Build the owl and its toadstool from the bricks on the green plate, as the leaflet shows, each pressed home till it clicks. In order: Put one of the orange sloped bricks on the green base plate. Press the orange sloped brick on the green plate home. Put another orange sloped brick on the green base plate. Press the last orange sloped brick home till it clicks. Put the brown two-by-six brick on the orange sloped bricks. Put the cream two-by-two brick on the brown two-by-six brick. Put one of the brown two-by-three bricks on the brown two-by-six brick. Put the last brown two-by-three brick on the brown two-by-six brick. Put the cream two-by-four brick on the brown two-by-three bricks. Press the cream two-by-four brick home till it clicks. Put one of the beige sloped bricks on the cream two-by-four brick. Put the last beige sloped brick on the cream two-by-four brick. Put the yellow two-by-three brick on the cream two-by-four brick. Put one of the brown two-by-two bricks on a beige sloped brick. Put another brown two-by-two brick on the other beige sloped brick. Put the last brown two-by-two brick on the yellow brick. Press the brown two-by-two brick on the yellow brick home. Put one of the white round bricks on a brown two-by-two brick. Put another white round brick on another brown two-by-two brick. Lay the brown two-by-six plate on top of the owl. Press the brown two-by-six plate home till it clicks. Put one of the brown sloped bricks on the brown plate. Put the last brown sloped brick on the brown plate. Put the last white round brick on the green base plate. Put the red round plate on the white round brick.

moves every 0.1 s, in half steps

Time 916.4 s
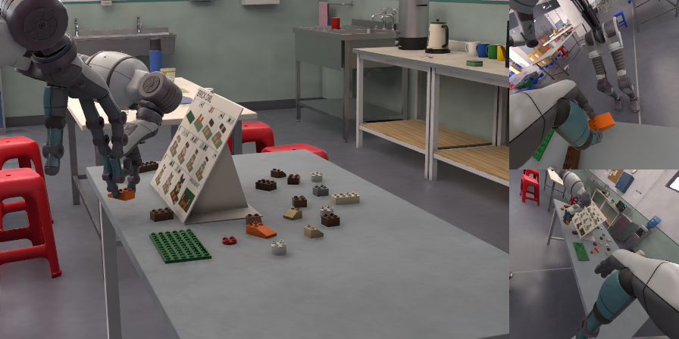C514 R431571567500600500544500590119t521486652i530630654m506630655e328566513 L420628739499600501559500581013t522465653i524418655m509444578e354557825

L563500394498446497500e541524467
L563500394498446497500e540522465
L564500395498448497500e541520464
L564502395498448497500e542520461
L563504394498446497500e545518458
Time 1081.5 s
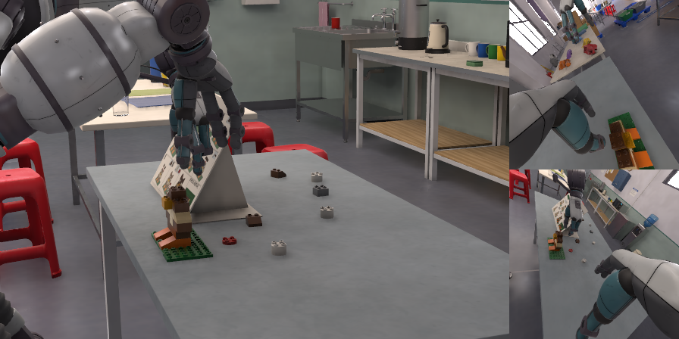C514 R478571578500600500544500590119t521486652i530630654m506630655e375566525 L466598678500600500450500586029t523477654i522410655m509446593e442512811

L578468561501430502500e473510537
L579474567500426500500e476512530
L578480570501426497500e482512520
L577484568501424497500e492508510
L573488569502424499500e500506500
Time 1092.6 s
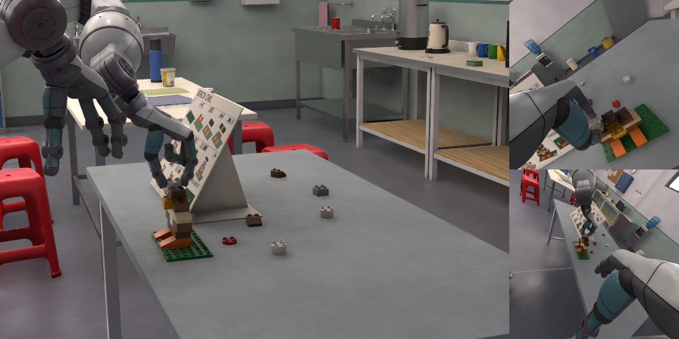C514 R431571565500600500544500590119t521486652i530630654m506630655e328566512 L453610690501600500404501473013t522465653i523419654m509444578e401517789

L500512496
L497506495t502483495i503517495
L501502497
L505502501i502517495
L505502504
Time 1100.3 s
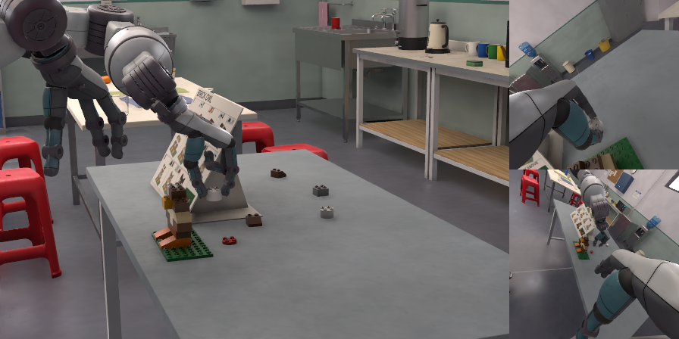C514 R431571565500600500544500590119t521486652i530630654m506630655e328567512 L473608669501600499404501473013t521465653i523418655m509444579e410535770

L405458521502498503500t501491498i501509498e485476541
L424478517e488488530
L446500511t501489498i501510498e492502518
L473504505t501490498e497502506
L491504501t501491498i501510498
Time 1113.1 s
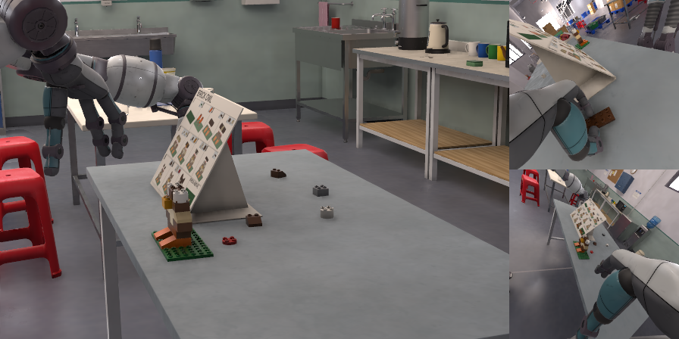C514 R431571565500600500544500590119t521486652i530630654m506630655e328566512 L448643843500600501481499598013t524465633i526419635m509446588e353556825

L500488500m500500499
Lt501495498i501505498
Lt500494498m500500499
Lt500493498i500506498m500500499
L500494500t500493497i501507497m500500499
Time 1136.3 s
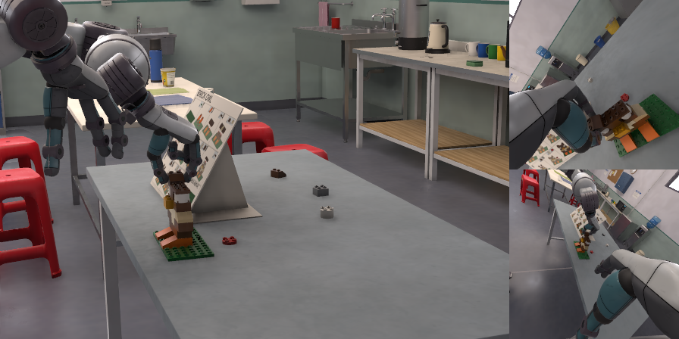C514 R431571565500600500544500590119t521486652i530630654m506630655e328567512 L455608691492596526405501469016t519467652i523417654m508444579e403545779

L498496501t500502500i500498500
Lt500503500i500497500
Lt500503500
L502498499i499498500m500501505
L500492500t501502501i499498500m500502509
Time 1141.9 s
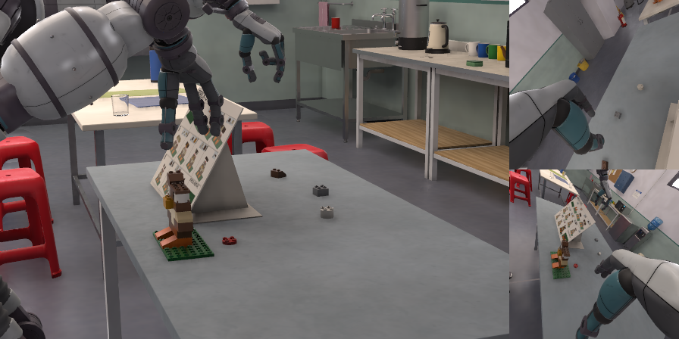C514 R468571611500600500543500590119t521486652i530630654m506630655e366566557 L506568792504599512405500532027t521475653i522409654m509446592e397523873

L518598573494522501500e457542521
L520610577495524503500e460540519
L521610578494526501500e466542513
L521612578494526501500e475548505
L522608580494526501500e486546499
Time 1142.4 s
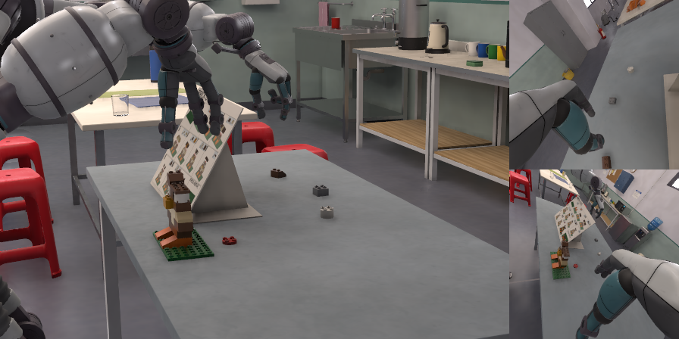C514 R468571612500600500543500590119t521486652i530630654m506630655e366566557 L511596812504600506415500553027t521475653i522409654m509446592e388534877

L522612580493526504500e500546493
L521612578496526505500
L521604576497524502500
L520598569497522502500
L516582558497520502500
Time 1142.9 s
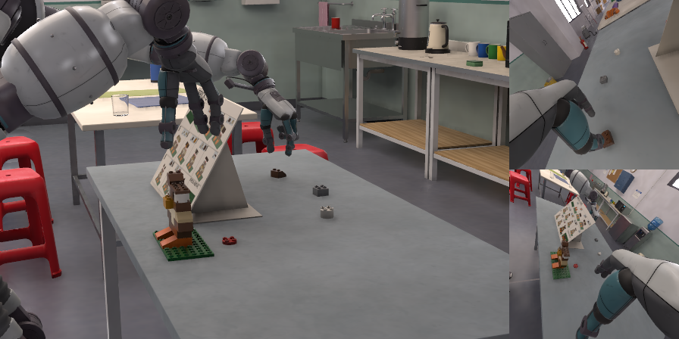C514 R468571612500600500543500590119t521486652i530630654m506630655e366567557 L516622830501600501428500569027t521475653i522409654m509446592e390548872

L511562542499514503500
L506532522501508502500
L501510506
hold
hold
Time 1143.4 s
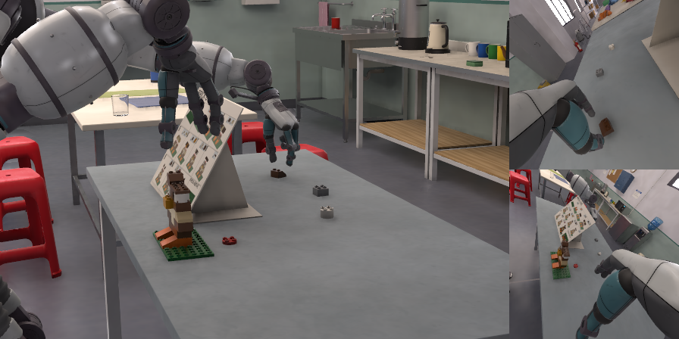C514 R468571612500600500543500590119t521486652i530630654m506630655e366566557 L517630836500600500433500574027t521475653i522409654m509446592e393553869

hold
hold
L502498499
hold
L502498499
hold
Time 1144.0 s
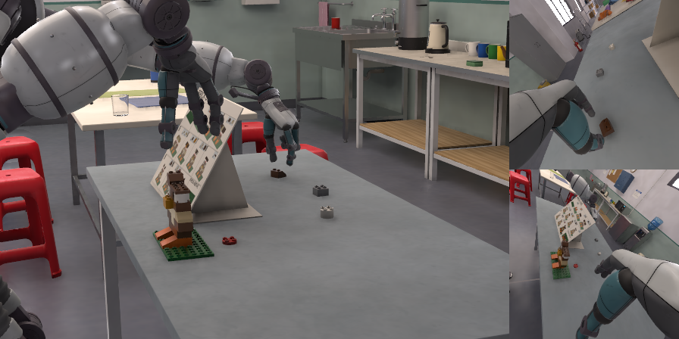C514 R468571612500600500543500590119t521486652i530630654m506630655e366567557 L517630835500600500433500574027t521475653i522409654m509446592e394553869

hold
L492514495e495498503
L486528488t500499500i500501500
L485530486t500500501
L487526489499500498500t501493499i501507499m500500499
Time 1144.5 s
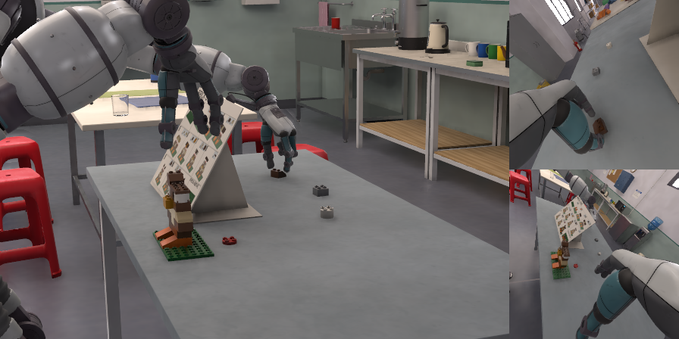C514 R468571612500600500543500590119t521486652i530630654m506630655e366567557 L515634833500600500433500574026t521474653i522409654m509446592e392554869

L492520495t500499500i500501500m500500501
L496516498t500497500i500502500
L502508499t499497501i500502501
hold
L500502500t500495500i501504500
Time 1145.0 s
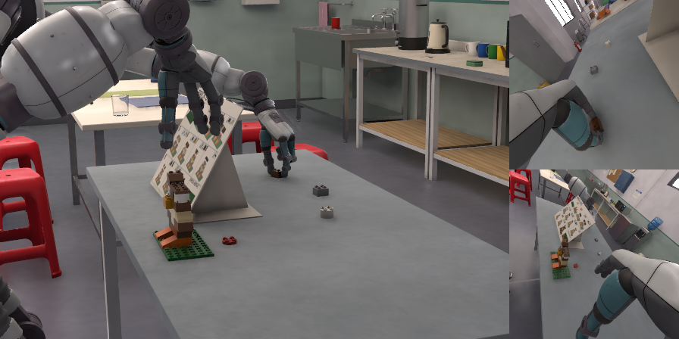C514 R468571612500600500543500590119t521486652i530630654m506630655e366567557 L514638833500600500433501574018t521468654i522414655m509446593e392556869

Lt500495500i501506500
Lt501492498i501508498m500500498
L500498500t501484495i502516495m500500496
L500486500t503474492i504525492
L499470498m500500496
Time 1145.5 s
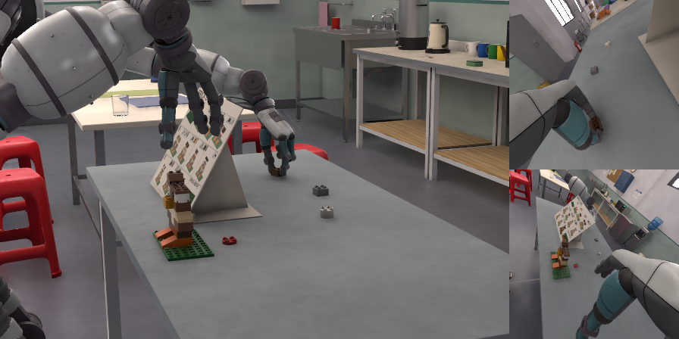C514 R468571612500600500543500590119t521486652i530630654m506630655e366567557 L514637833500600500433501574012t521464653i523418654m509446590e391555870

L499448494500496500500t503472491i504526491m500500496
L495428484500494500500t503474491m500500496e488458519
L488404468500488500500t502476492i503523492m500500496
L482390450500482500500t503478493i504522493m500500496
L477386437500476500500t502479494i503521494m500500496
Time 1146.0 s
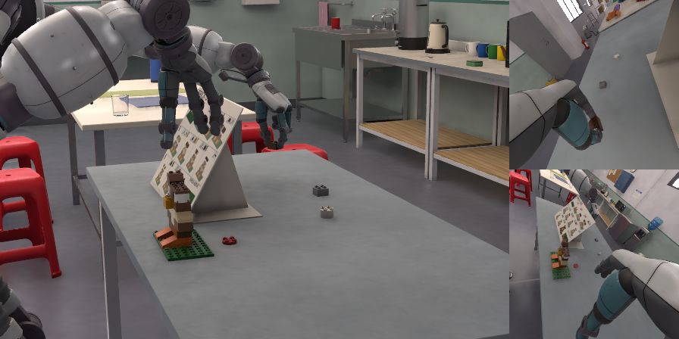C514 R468571612500600500543500590119t521486652i530630654m506630655e366566557 L512616826501600500426500568012t521464653i523418654m509446583e387545875

L476384431500474500500t502480494i503520494m500500496e483440522
L475386426498472501500m500499497e490442515
L475386426498472501500t503481495i503519495e498448508
L475386426498474501500t503482495i503518495m500499499e505452504
L476388428498474501500e512454500
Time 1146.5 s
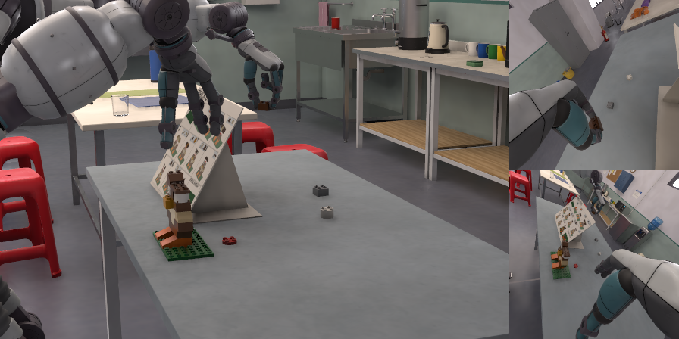C514 R468571612500600500543500590119t521486652i530630654m506630655e366566557 L505583805501600500411500545012t521464653i523418655m509445579e385530878

L477392430498474501500t502483495i503517495e519456496
L479396436500476500500t502484495e524456490
L482418446501480502500e524464490
L487436459498484501500e522470490
L492468479t502480494i502519494
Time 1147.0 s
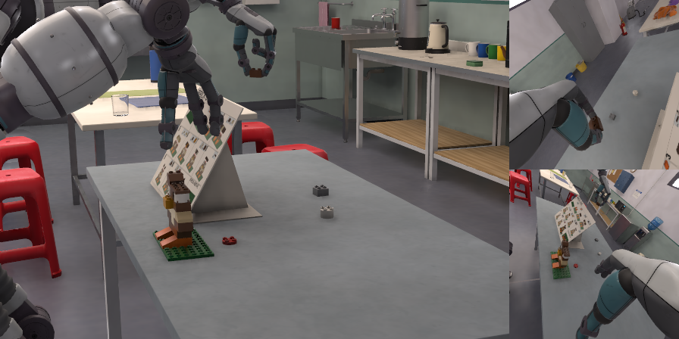C514 R468571611500600500543500590119t521486652i530630654m506630655e366566557 L500562792501600500404501529013t521464653i524418654m509444579e390520877

L499488494500498500500t503478494i503521494
Li503521493
Lt503478493
Lt503479494
B498498500
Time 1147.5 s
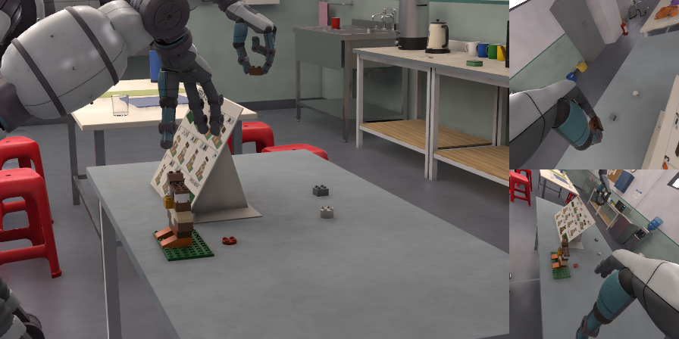C514 R468571612500600500543500590119t521486652i530630654m506630655e366566557 L500560791501600500404501528012t522464653i523419654m509444579e391519876

B496494500
B493489500
B489484500
B486480500
B484476500
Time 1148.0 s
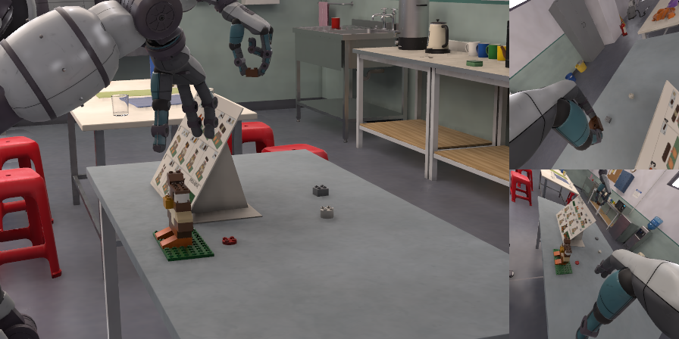C514 R466571605500600500543500590119t521486652i530630654m506630655e363566550 L498560784500600500404500528013t522464653i523419654m509444579e388520869

B481473500
B479470500
B477467500
B476464500
L499498498 B475463500
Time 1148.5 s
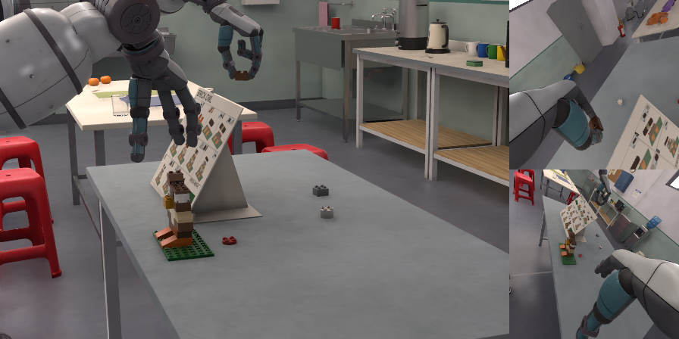C514 R460571586500600500543500590119t521486652i530630654m506630655e357566531 L491560765500600500404501528013t522464653i523419654m509444579e382519850

B474462500
B474462500
B474462500
B474462500
B474463500
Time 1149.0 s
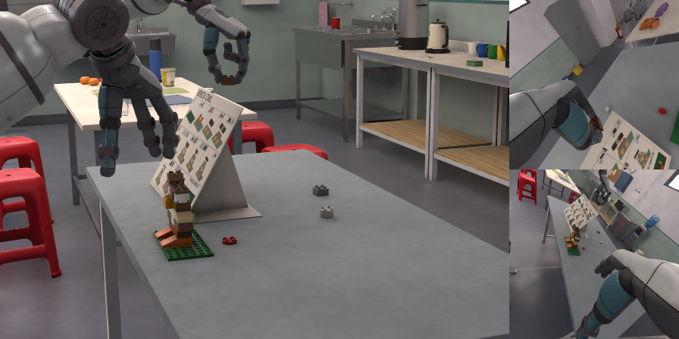C514 R451571560500600500543500590119t521486652i530630654m506630655e349566508 L483560739501600500404500528013t522464653i523419654m509444579e374519827

B476465500
B477467500
B479469500
B481473500
B484477500
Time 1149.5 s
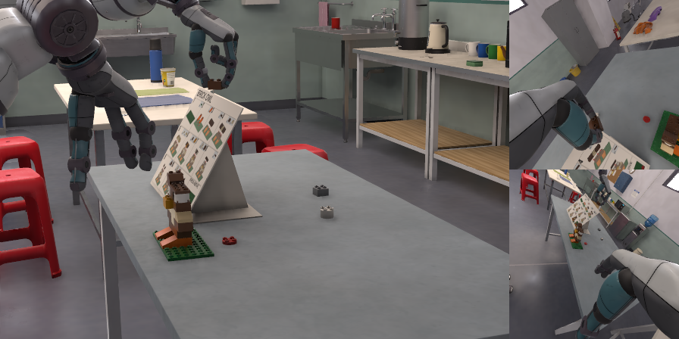C514 R445571540500600500543500590119t521486652i530630654m506630655e343566488 L476560720501600500404500528013t522464653i523419654m509444579e367519807

B487480500
B490484500
B492489500
B495494500
hold
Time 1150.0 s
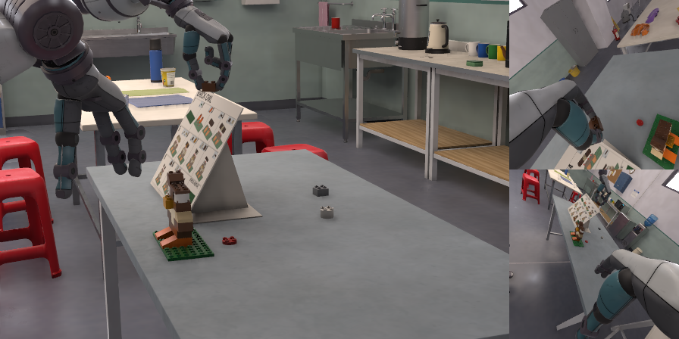C514 R442571533500600500543500590119t521486652i530630654m506630655e340566479 L474560712501600500404500528013t522464653i523419654m509444579e364519798

hold
hold
hold
hold
hold
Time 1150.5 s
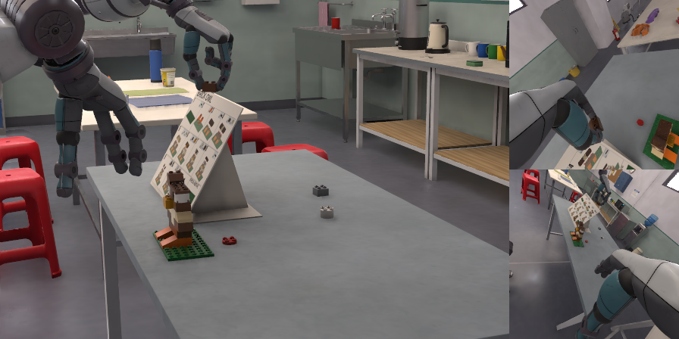C514 R442571534500600500543500590119t521486652i530630654m506630655e340566479 L474560713500600500404500528013t522464653i523419654m509444579e364519799

hold
hold
hold
hold
L493516481500492500500
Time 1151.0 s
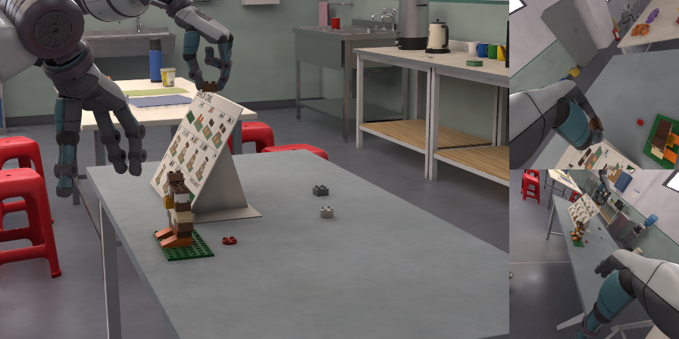C514 R442571534500600500543500590119t521486652i530630654m506630655e340566479 L474560713500600500404500528013t522464653i523419654m509444579e364519798

L486534460500484500500
L476554440501478502500
L475562429501472502500
L471570419500468500500
L469572416500466500500e560532460
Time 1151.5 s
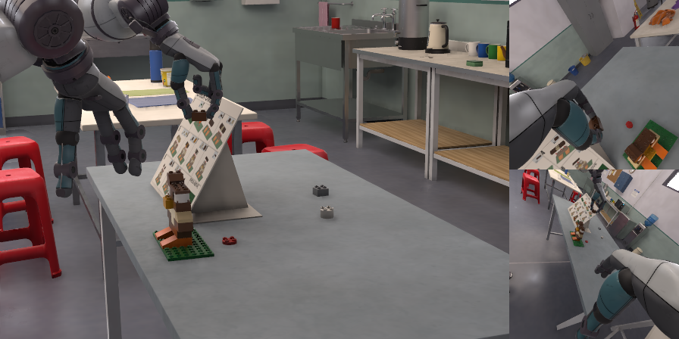C514 R442571534500600500543500590119t521486652i530630654m506630655e340566479 L467576695500600500400500503013t522464653i523419654m509444579e373526793

L467574417500466500500e567534452
L468572419502468499500
L471570422502470499500
L475564434500474500500
L482558453500482500500e540538453
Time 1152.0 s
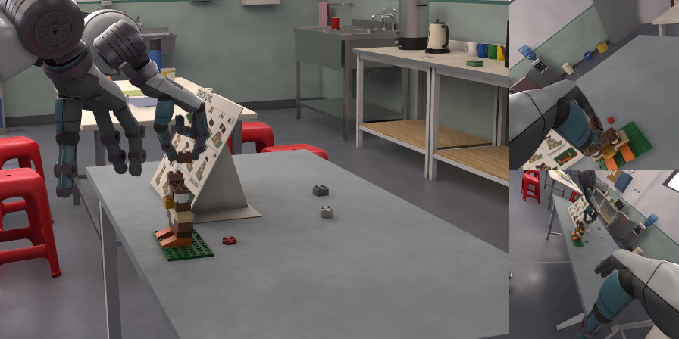C514 R442571533500600500543500590119t521486652i530630654m506630655e340566479 L460594676500600499403500476013t522464653i523419654m509444579e390537779

L487546470501488502500e526526469
L495524487
hold
hold
hold
L499512503501500497500
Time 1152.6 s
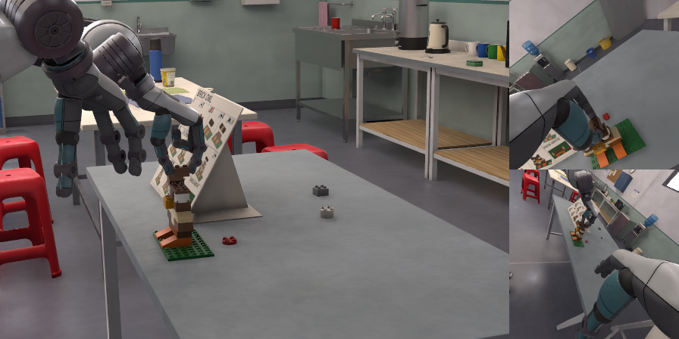C514 R442571534500600500543500590119t521486652i530630654m506630655e340566479 L459599673500600500404500473013t522464653i523419654m509444579e393541775

L500524504502502496500
L499528503
L501520502
L500518500
L500514500
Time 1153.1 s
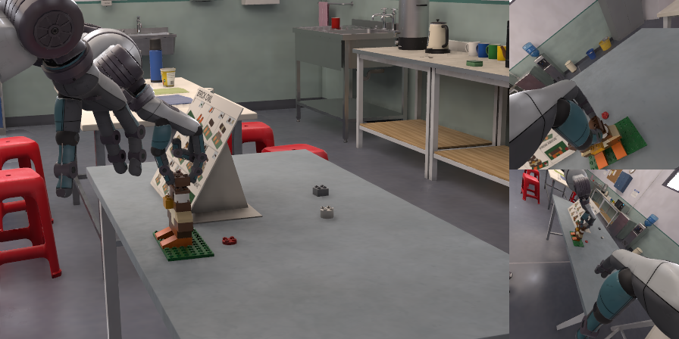C514 R442571534500600500543500590119t521486652i530630654m506630655e340566479 L459604674501600501404501473013t522464653i523419654m509444579e392544775

L499508498
L498502497
L502502499
L505502501
L501502506e499494503
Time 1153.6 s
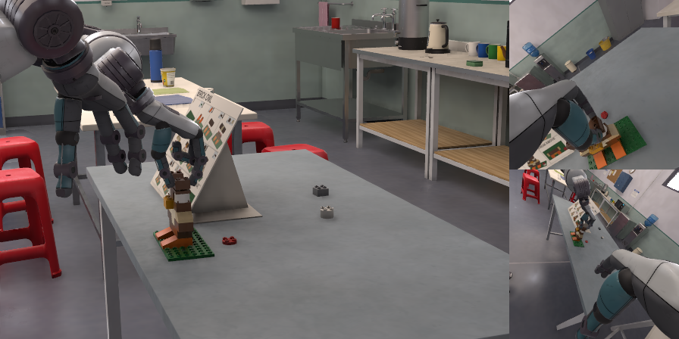C514 R442571534500600500543500590119t521486652i530630654m506630655e340566479 L459605674501600501404501473013t522464653i523419654m509444579e392545775

L497502506t502475492i504524492
L497502502t502472490i505527490
L499506498t502471490i505528490
L501514497
L501522497
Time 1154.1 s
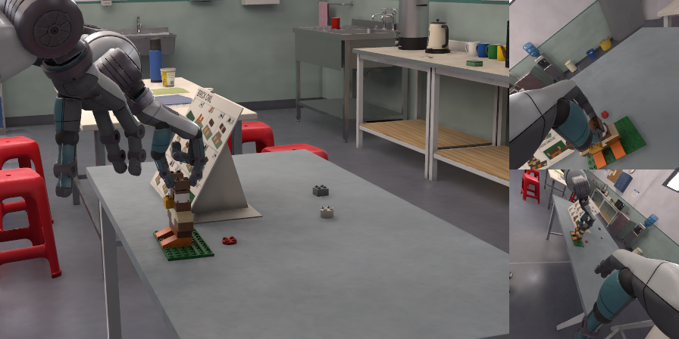C514 R442571534500600500543500590119t521486652i530630654m506630655e340566479 L459606674501600501404502473012t522464653i524419654m509444579e392545775

L500526500
L500528500
L502530499
hold
hold
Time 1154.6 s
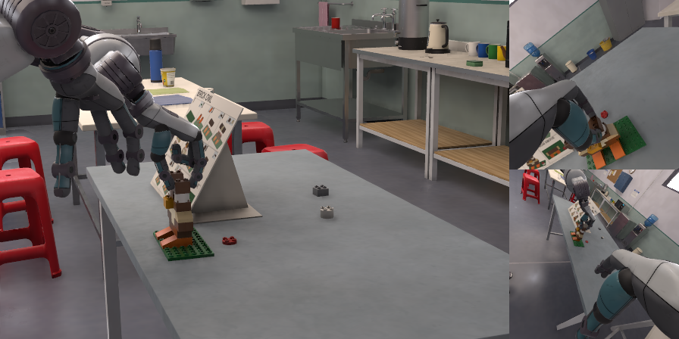C514 R442571534500600500543500590119t521486652i530630654m506630655e340566479 L459607674502600501404502473012t521464652i523419654m509444579e392546775

hold
L500520500t503478493i503522493
L500512500t501492498i501507498
L500506500t500501500i501500500
L500502500i501500500e502494499
Lt500501500i500500501e502492499
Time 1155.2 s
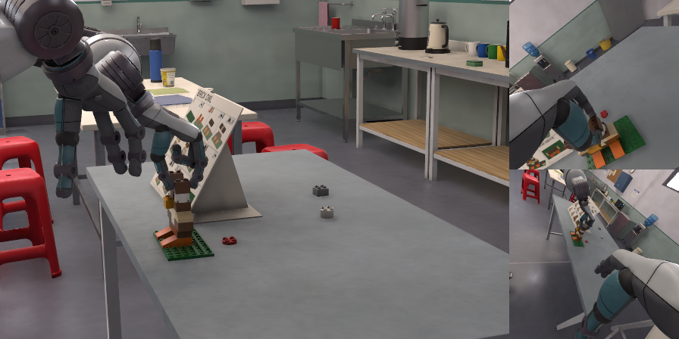C514 R442571534500600500543500590119t521486652i530630654m506630655e340567479 L459607674501600501404501473015t520466653i524417654m509444579e392546775

L500498500i499500500
L500498500t500502500i499498500
L500498500t500504500i499497499
Li500497499
L500498500t501503500i500498500m500501505
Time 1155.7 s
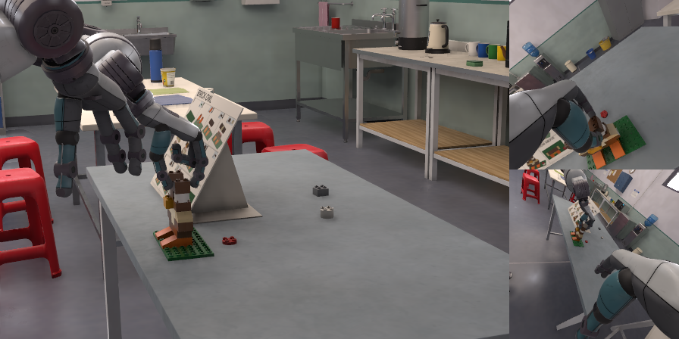C514 R442571534500600500543500590119t521486652i530630654m506630655e340566479 L459607674501600501404501473019t520469653i522414654m509444579e392545775

L500492500t501502501m500502508
L500482500t501504501i500497501m500502509
L500468500i499497500m500500508
L500456500499500503500t500503500
L500450500e507470500
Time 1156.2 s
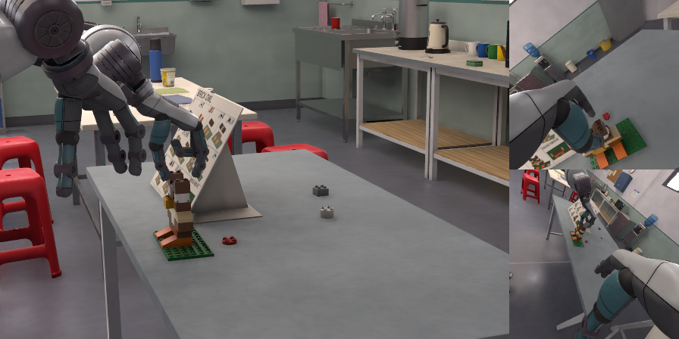C514 R442571534500600500543500590119t521486652i530630654m506630655e340566479 L459601674501600501404501473025t521474653i522410654m509446590e393542776

L502454499m500499502e507470500
L500472500
hold
L500502500
hold
hold
